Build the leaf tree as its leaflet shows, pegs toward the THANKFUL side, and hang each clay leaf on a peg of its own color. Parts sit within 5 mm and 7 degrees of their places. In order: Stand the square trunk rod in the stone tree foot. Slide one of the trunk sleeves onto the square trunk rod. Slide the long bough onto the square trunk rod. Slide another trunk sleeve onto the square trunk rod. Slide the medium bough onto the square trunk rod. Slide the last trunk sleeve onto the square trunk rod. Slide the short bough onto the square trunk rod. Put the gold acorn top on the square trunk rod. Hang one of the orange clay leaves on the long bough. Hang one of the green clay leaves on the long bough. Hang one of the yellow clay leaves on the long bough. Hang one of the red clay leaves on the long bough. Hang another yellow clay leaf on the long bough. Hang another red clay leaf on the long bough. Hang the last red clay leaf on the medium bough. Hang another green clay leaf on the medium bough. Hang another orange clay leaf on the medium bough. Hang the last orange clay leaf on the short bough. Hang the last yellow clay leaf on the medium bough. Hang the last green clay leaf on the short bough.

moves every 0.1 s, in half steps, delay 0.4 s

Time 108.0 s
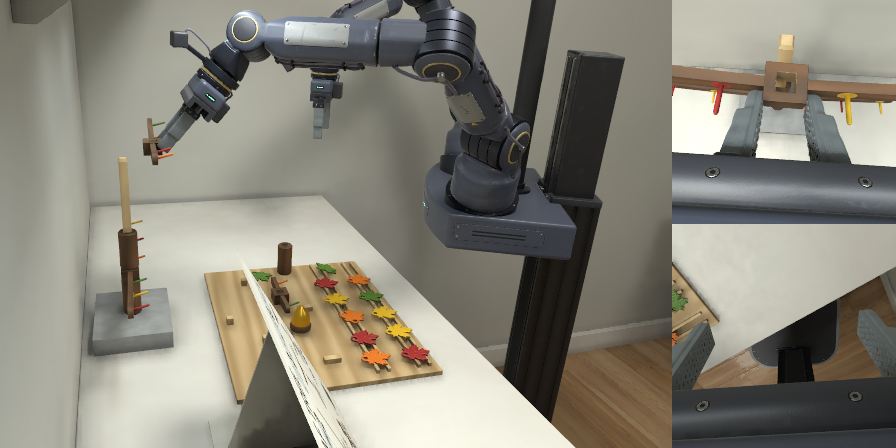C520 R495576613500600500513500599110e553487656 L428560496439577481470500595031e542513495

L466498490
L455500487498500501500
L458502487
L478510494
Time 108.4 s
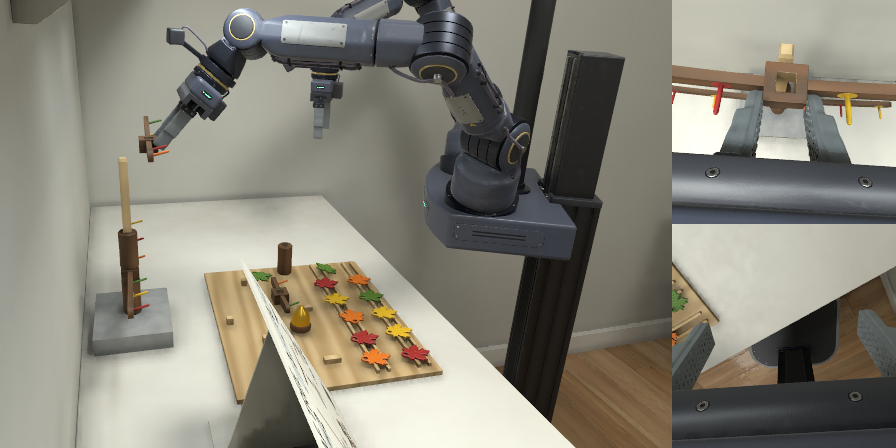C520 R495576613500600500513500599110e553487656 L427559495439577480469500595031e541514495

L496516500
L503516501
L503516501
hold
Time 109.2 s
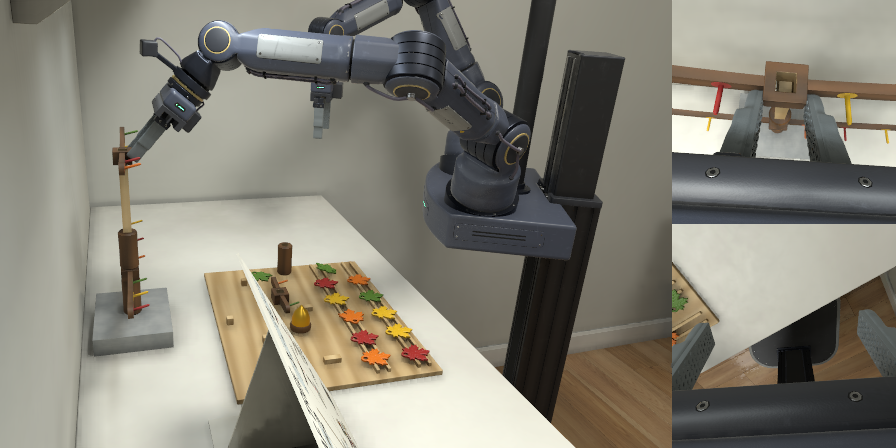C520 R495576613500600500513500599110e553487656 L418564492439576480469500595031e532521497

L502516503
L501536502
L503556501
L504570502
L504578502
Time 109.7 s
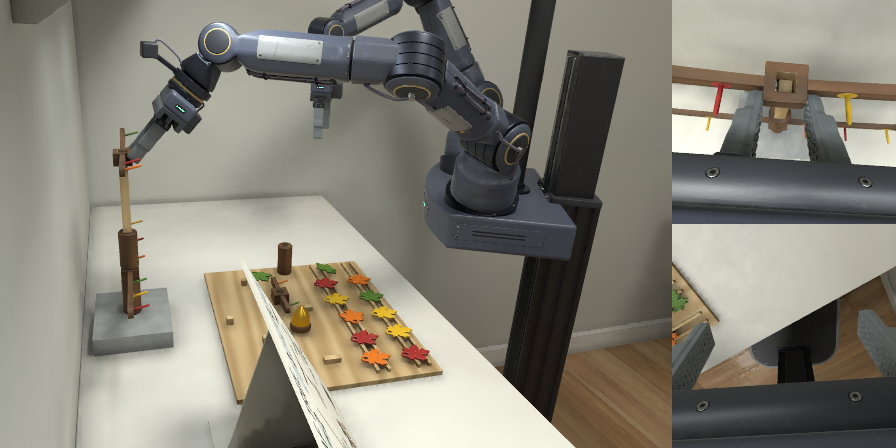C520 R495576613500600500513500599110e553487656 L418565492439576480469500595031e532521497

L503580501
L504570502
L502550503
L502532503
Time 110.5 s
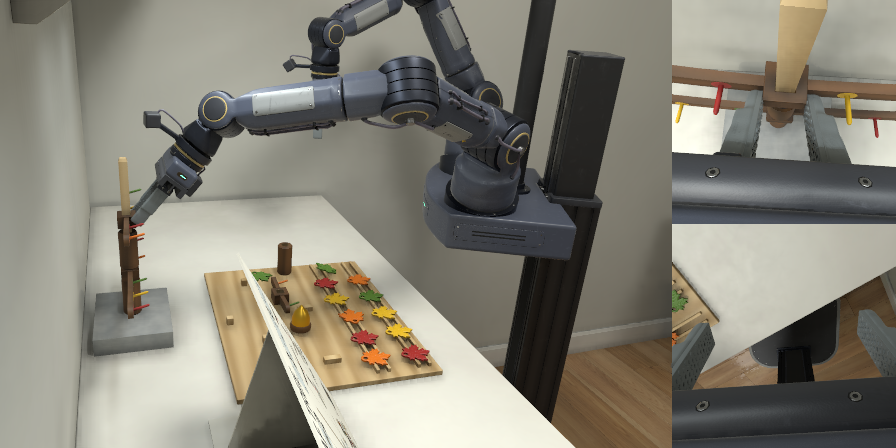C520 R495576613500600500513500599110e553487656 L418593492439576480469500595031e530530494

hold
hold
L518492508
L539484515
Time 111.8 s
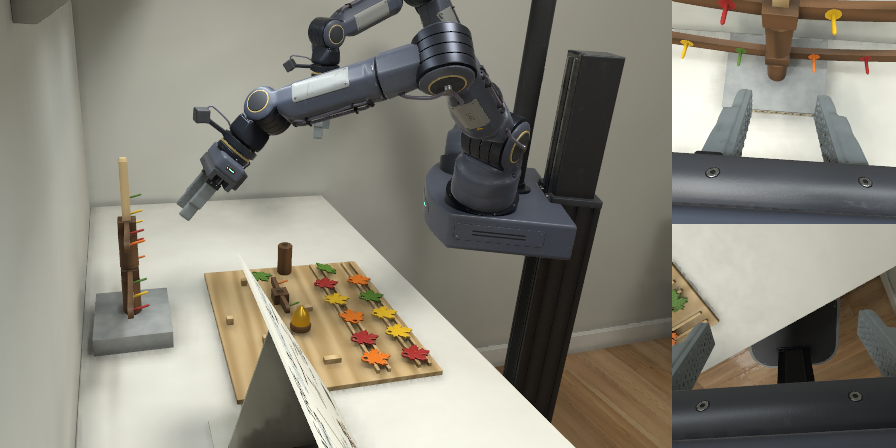C520 R495576613500600500513500599110e553487656 L438591502438576479469500595049e543516491

L566534570499500503500
L564534571499500503500
L563534570499500503500
L564534571
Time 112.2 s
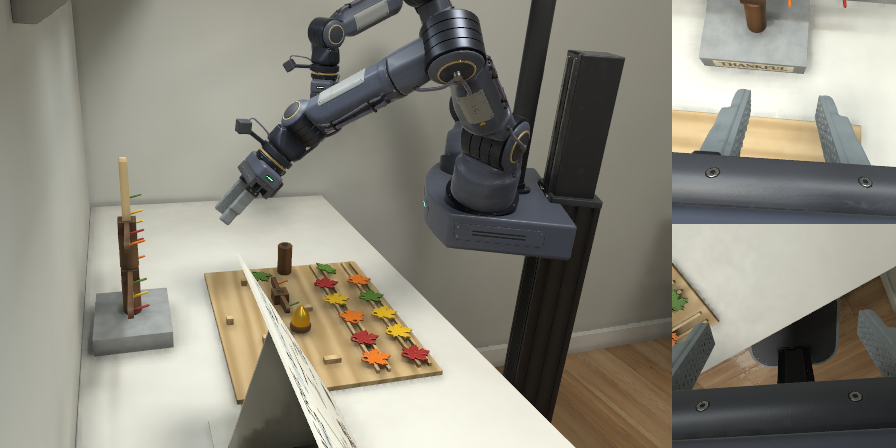C520 R495576613500600500513500599110e553487656 L452598517437574479469500595049e545513493

L564534571499500503500
L561532569
L560534567499500503500e438558524
L549540557e439568526
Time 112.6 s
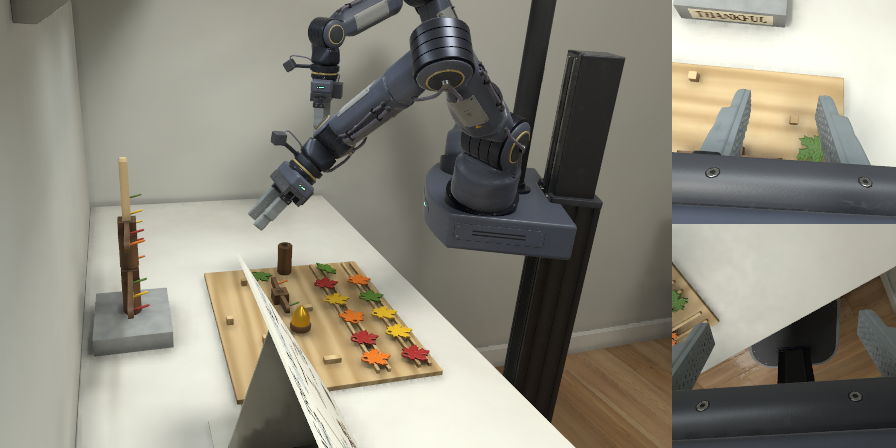C520 R495576613500600500513500599110e553487656 L466606532435573479469500595049e541517493

L536546546498500501500
L514540524498500501500
L501532509
L497518499
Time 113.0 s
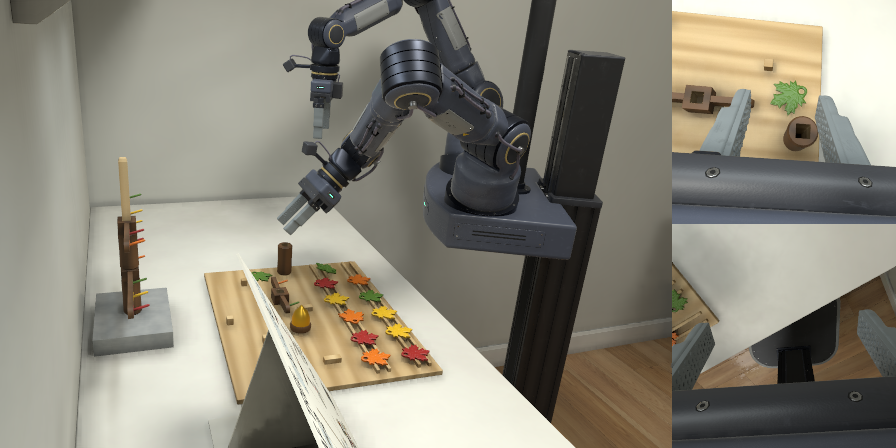C520 R495576613500600500513500599110e553487656 L479614547433571478469500595049e529527497

L500504500
hold
hold
L495516499
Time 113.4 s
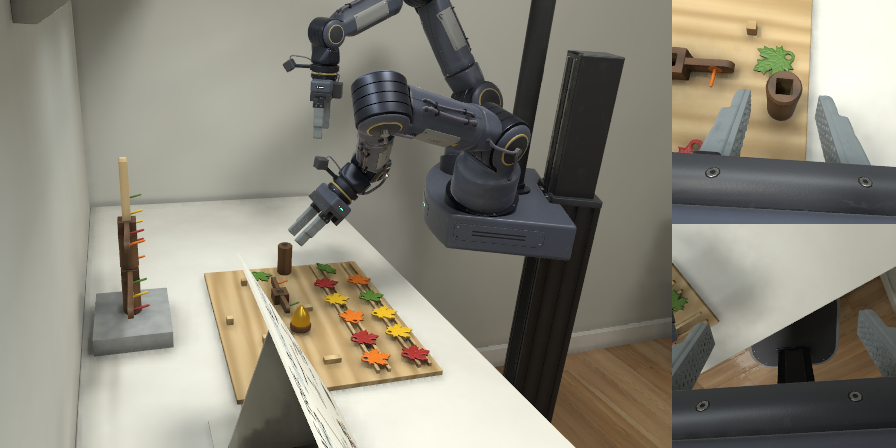C520 R495576613500600500513500599110e553487656 L483623553433571478469500595049e520538501

L485532495
L483538494
L484536496
L485532495
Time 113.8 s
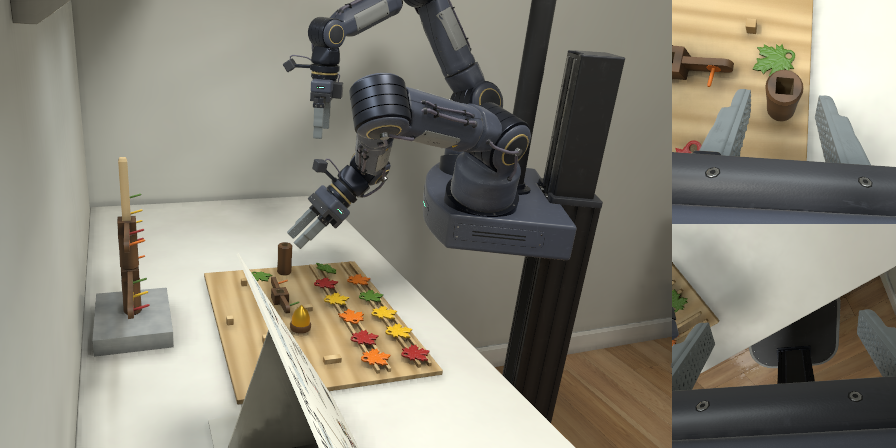C520 R495576613500600500513500599110e553487656 L483624553433571478469500595049e520539501

L486528496
L495514499
L500502500
hold
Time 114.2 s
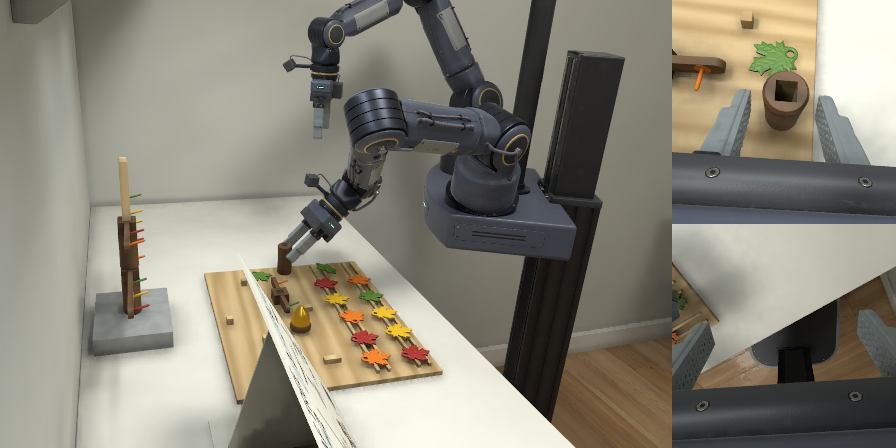C520 R495576613500600500513500599110e553487656 L479632551433571478469500595049e518545501

L503498501500500500474
hold
hold
L501498502
hold
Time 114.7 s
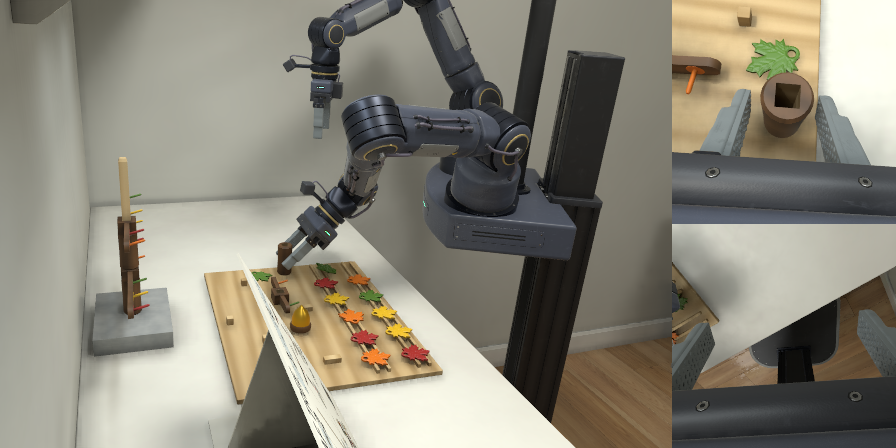C520 R495576613500600500513500599110e553487656 L477635551433571478469500595049e518548501

hold
hold
L503498501501500502490
hold
hold
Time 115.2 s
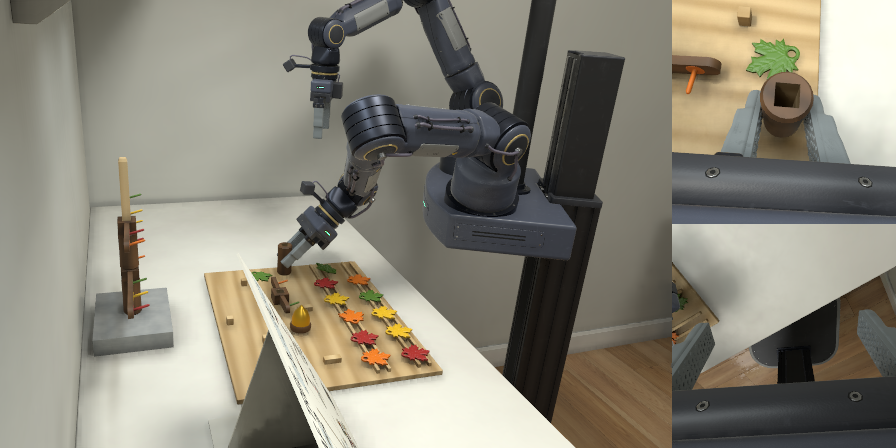C520 R495576613500600500513500599110e553487656 L477635551433571478469500595030e518548501

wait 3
L501478502
L500454500
L497430495
L489414485
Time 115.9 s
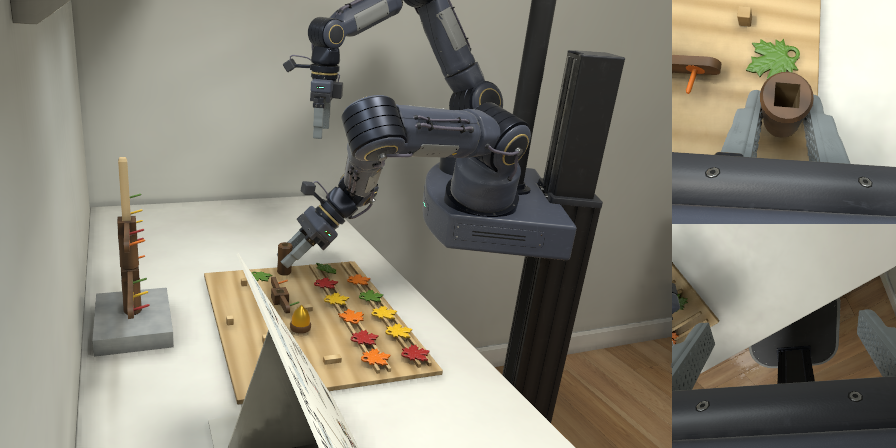C520 R495576613500600500513500599110e553487656 L477635551433571478469500595030e518548500

L475414468
L461420453
L454424444e565428481
L452428442e563438484
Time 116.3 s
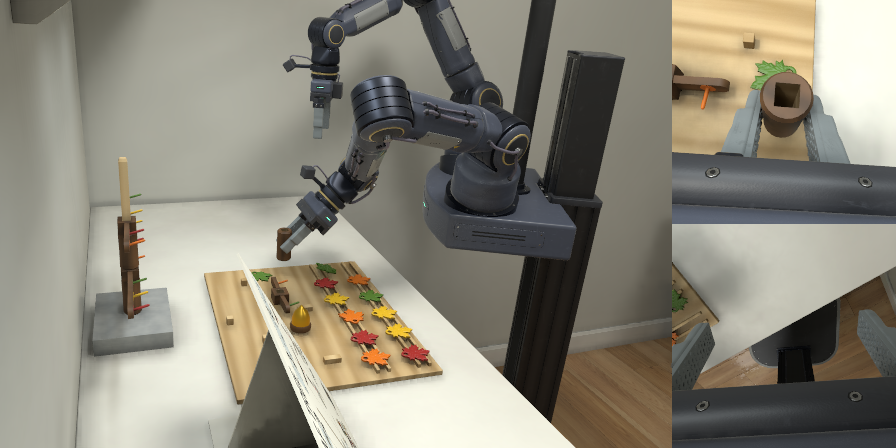C520 R495576613500600500513500599110e553487656 L476624550433571478469500595030e521540500

L452430442
L450428441
L450426441
L452428442498500501500
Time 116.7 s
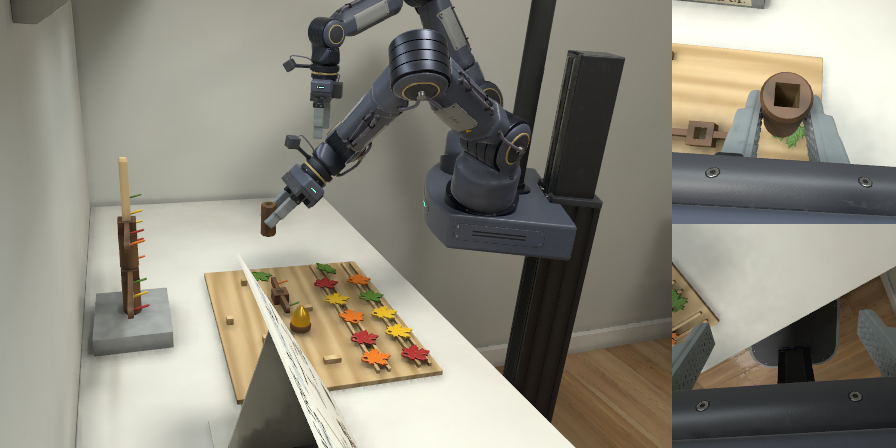C520 R495576613500600500513500599110e553487656 L467607539433571478469500595030e534521496

L451428440
L452428438e524482502
L454430441e517492497
L451426440e510498497
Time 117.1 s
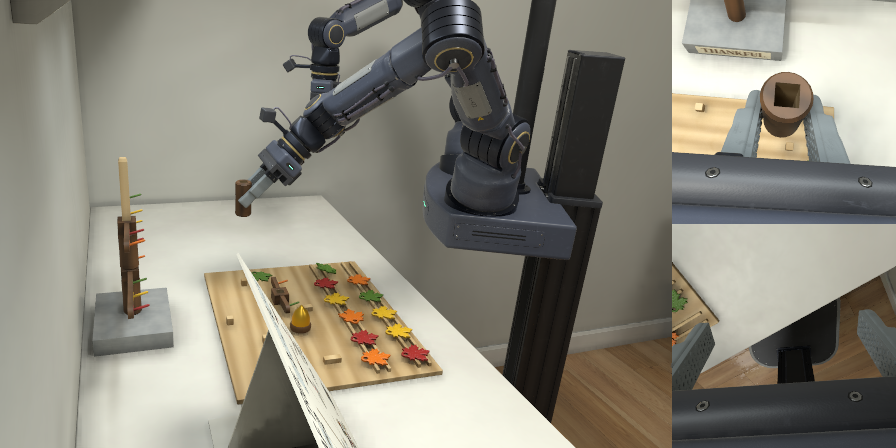C520 R495576613500600500513500599110e553487656 L456592526433571478469500595030e545509496

L452428442e501506495
L452428442e492514491
L455432445
L458436451
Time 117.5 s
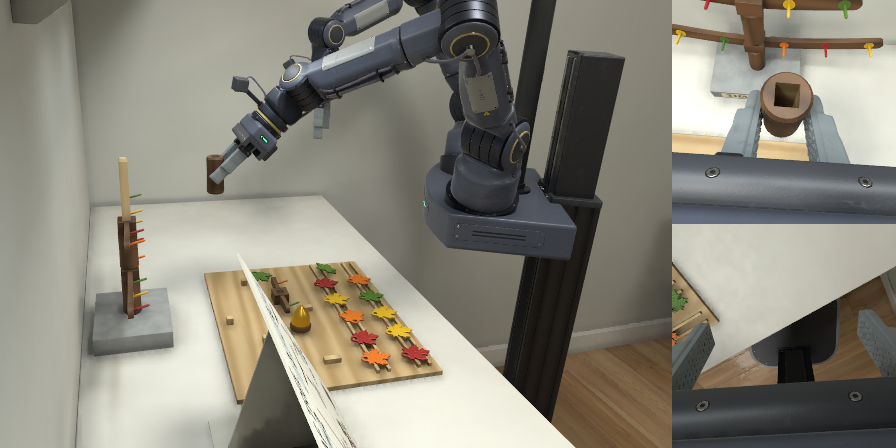C520 R495576613500600500513500599110e553487656 L445576512433571478469500595030e551504497

L466450469
L476466486
L488482495
L498492501
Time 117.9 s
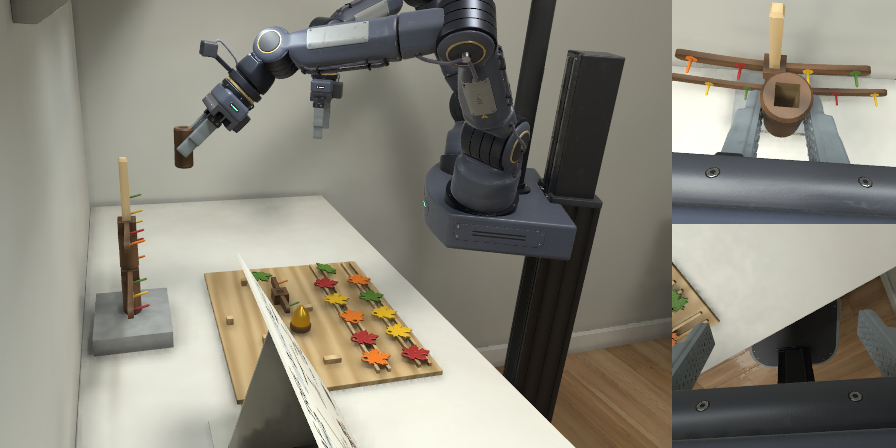C520 R495576613500600500513500599110e553487656 L435563501433571478469500595030e550506495

L502496503
hold
L500498500
L485498495
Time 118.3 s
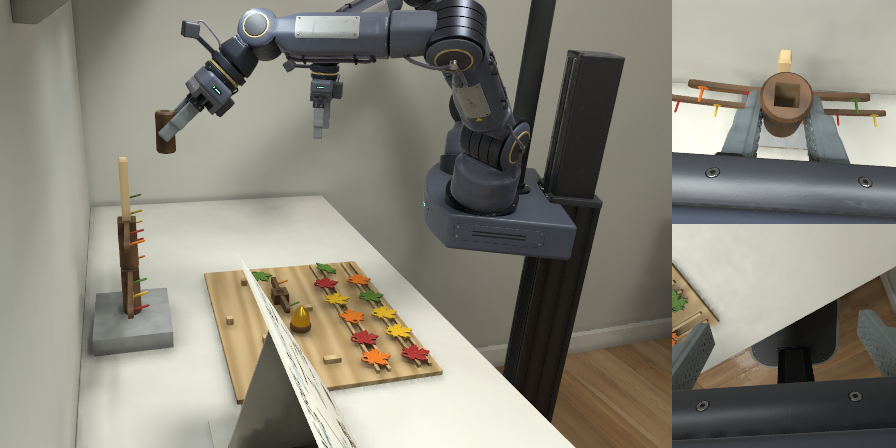C520 R495576613500600500513500599110e553487656 L429555496433571478469500595030e546509495

L467498491
L454498488
L447498484500498500500
L447498484
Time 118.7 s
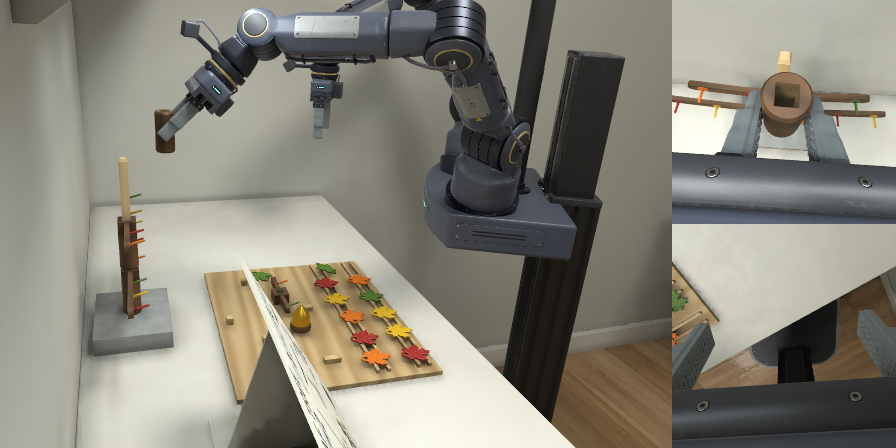C520 R495576613500600500513500599110e553487656 L429555496432570478469500595030e546509495

L455500487
L475508493
L495516499
L503518501
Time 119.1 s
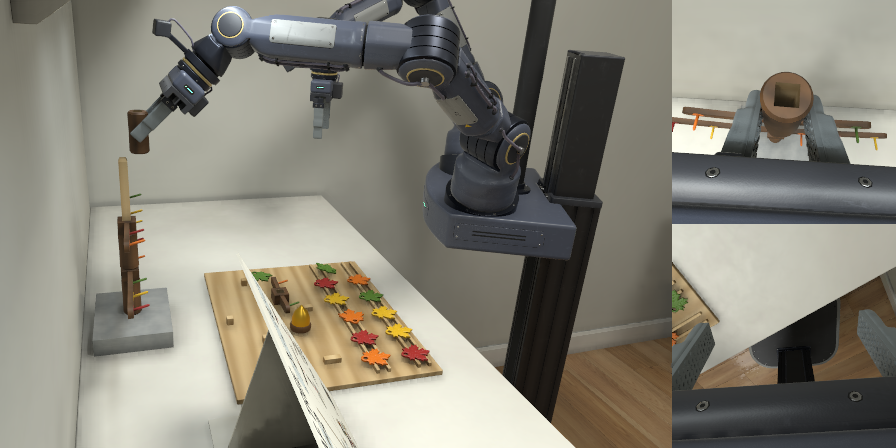C520 R495576613500600500513500599110e553487656 L418556493433571478469500595030e537515497

L503514501
L502508503
L504502502
hold
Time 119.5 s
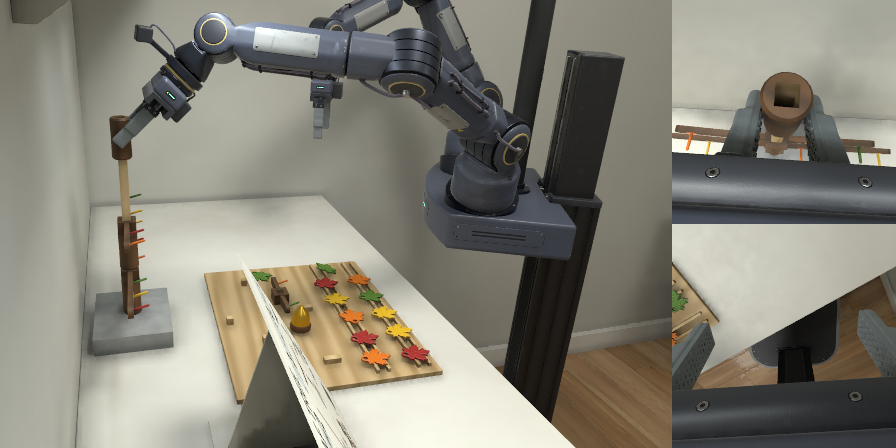C520 R495576613500600500513500599110e553487656 L413558491433571478468500595030e530521499

hold
hold
hold
L502512503
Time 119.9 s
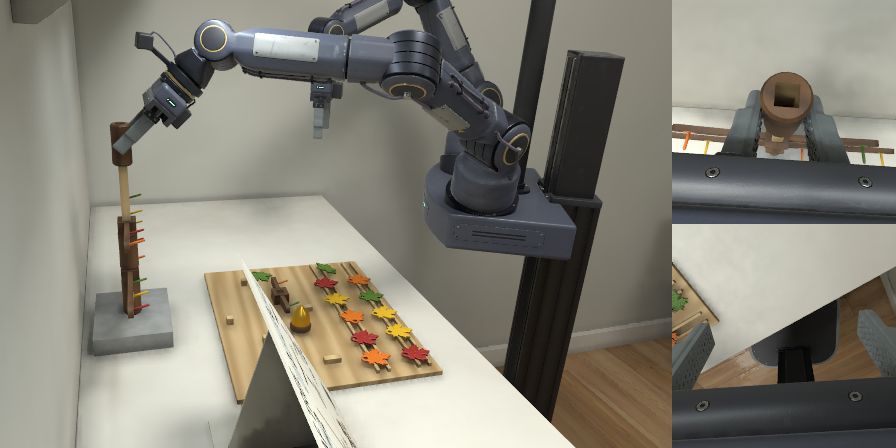C520 R495576613500600500513500599110e553487656 L413561491433571478468500595030e531521498

L503530501
L503546501
L504556502
L504566502
L503568501
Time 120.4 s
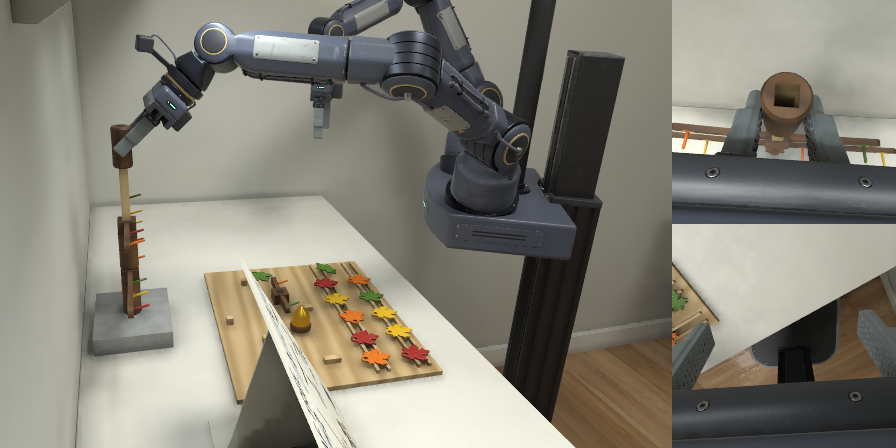C520 R495576613500600500513500599110e553487656 L413563491433571478468500595030e531521498

L503556501
L502538503
L504522502
L504514502500500500518
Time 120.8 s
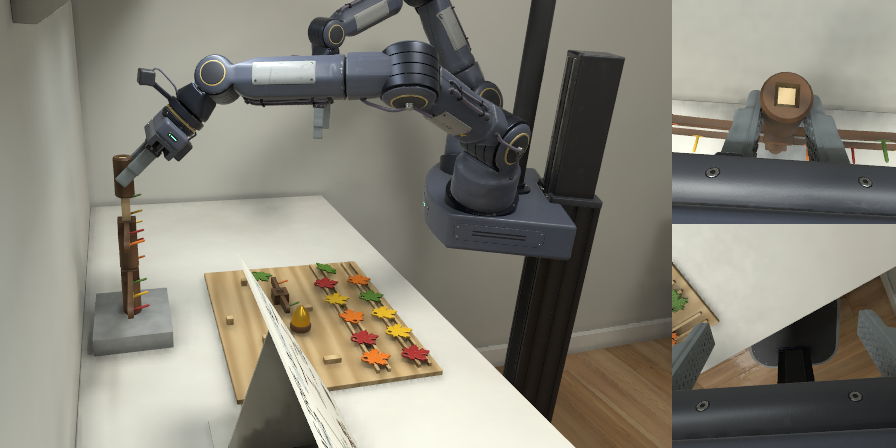C520 R495576613500600500513500599110e553487656 L413576491433571478468500595030e530525496

hold
hold
L501500502
hold
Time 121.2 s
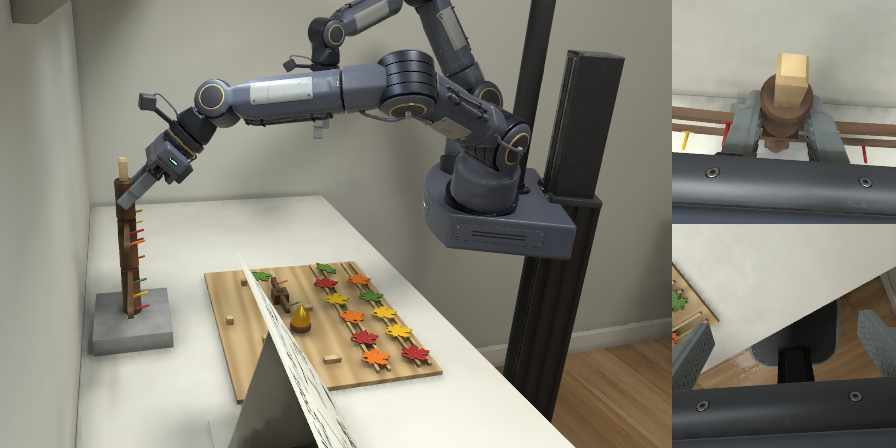C520 R495576613500600500513500599110e553487656 L413584491433571478468500595030e529528495

hold
hold
hold
L521490509
